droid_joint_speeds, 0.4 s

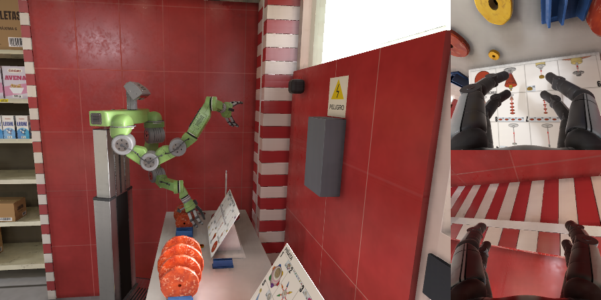R joints -19 54 50 44 72 -98 9, 647 178 773, 44 86 -26, 12 23 97, 126, tips 18 -74 147, 18 74 147, -18 74 147, -18 -74 147. L joints -42 -31 59 67 2 -87 -16, 463 -16 122, 53 4 -85, -7 100 0, 60, tips 18 40 147, 18 -36 147, -18 -35 146, -18 35 146. Torso joints 772. Base. Camera 919 -1637 864, -18 97 -17, 98 19 1

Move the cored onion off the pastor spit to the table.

[0.00, 0.00, 0.00, 0.00, 0.00, 0.00, 0.00, 0.00, 0.000, 0.000, 0.000, 0.000, 0.000, 0.000, 0.000, 0.000, 0.000, 0.000, 0.000, 0.000, 0.49, -0.32, 0.29, 0.18, 0.32, -0.51, 0.29, 0.51, 0.000, 0.000, 0.000, 0.000, 0.000, 0.000, 0.000, 0.000, 0.000, 0.000, 0.000, 0.000, 0.000, 0.000, 0.000, 0.000]
